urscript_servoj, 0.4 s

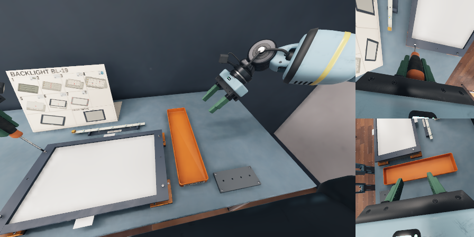R joints 141 53 -116 97 -41 60 118, 516 -195 214, 1 64 -77, 100 0 1, 62. L joints 127 64 -91 80 94 -100 -76, 524 484 200, 1 0 -100, -100 3 -1, 29. Torso joints 429. Base. Head -10 45. Camera 182 -14 492, 70 -13 -70, -18 -98 0
servoj([2.4543, 0.9288, -2.0290, 1.6989, -0.7096, 1.0502, 2.0627]) # right
rq_move(110) # right
servoj([2.2084, 1.1247, -1.5915, 1.4009, 1.6354, -1.7472, -1.3239]) # left
rq_move(188) # left
set_torso([0.429])
set_base([0.000, 0.000, 0.0000])
set_head([-0.1780, 0.7802])

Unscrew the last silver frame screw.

servoj([2.4530, 0.9294, -2.0293, 1.6995, -0.7098, 1.0493, 2.0622]) # right
servoj([2.1845, 1.1147, -1.5629, 1.3916, 1.6248, -1.7511, -2.2629]) # left
rq_move(255) # left
set_base([0.000, 0.000, 0.0003])
